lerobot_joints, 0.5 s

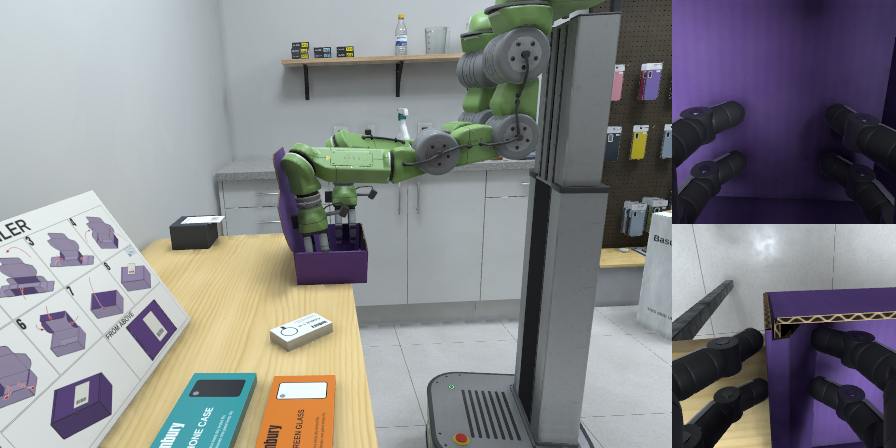R joints -33 1 61 38 46 -120 -23, 473 87 36, -1 10 -99, -14 98 10, 28, tips 18 -20 145, 18 24 145, -18 24 145, -18 -18 144. L joints 8 0 67 26 46 -128 -43, 513 254 21, -15 -3 -99, -15 99 0, 49, tips 19 33 146, 18 -33 146, -18 -33 147, -18 33 146. Torso joints 719. Base. Camera 328 1283 404, 14 -96 -26, -99 -13 -4
{"right_j1.pos": -33.1, "right_j2.pos": 0.9, "right_j3.pos": 61.1, "right_j4.pos": 37.7, "right_j5.pos": 46.3, "right_j6.pos": -120.0, "right_j7.pos": -23.4, "right_grip.pos": 22, "right_thumb_x.pos": 18.4, "right_thumb_y.pos": -19.8, "right_thumb_z.pos": 144.6, "right_index_x.pos": 18.4, "right_index_y.pos": 24.0, "right_index_z.pos": 144.9, "right_middle_x.pos": -18.4, "right_middle_y.pos": 23.9, "right_middle_z.pos": 144.9, "right_ring_x.pos": -18.4, "right_ring_y.pos": -17.7, "right_ring_z.pos": 144.4, "left_j1.pos": 7.7, "left_j2.pos": 0.0, "left_j3.pos": 67.3, "left_j4.pos": 26.3, "left_j5.pos": 46.1, "left_j6.pos": -128.0, "left_j7.pos": -43.1, "left_grip.pos": 39, "left_thumb_x.pos": 18.5, "left_thumb_y.pos": 32.7, "left_thumb_z.pos": 146.5, "left_index_x.pos": 18.4, "left_index_y.pos": -32.6, "left_index_z.pos": 146.4, "left_middle_x.pos": -18.4, "left_middle_y.pos": -33.0, "left_middle_z.pos": 146.5, "left_ring_x.pos": -18.4, "left_ring_y.pos": 32.7, "left_ring_z.pos": 146.2, "t1.pos": 718.8, "forward.pos": 0.0, "left.pos": 0.0, "turn_left.pos": 0.0}

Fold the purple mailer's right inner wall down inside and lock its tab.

{"right_j1.pos": -33.3, "right_j2.pos": 1.4, "right_j3.pos": 60.6, "right_j4.pos": 37.3, "right_j5.pos": 44.8, "right_j6.pos": -120.4, "right_j7.pos": -23.1, "right_grip.pos": 4, "right_thumb_x.pos": 18.4, "right_thumb_y.pos": -8.9, "right_thumb_z.pos": 142.2, "right_index_x.pos": 18.4, "right_index_y.pos": 7.6, "right_index_z.pos": 140.8, "right_middle_x.pos": -18.4, "right_middle_y.pos": 8.4, "right_middle_z.pos": 140.7, "right_ring_x.pos": -18.4, "right_ring_y.pos": -4.2, "right_ring_z.pos": 140.8, "left_j1.pos": 7.5, "left_j2.pos": 1.4, "left_j3.pos": 65.0, "left_j4.pos": 25.2, "left_j5.pos": 45.4, "left_j6.pos": -127.3, "left_j7.pos": -43.3, "left_grip.pos": 39, "left_thumb_x.pos": 18.5, "left_thumb_y.pos": 33.4, "left_thumb_z.pos": 146.5, "left_index_x.pos": 18.4, "left_index_y.pos": -32.7, "left_index_z.pos": 146.3, "left_middle_x.pos": -18.4, "left_middle_y.pos": -43.0, "left_middle_z.pos": 149.4, "left_ring_x.pos": -18.4, "left_ring_y.pos": 36.6, "left_ring_z.pos": 147.5, "t1.pos": 717.8, "forward.pos": 0.0, "left.pos": -0.2, "turn_left.pos": 0.0}
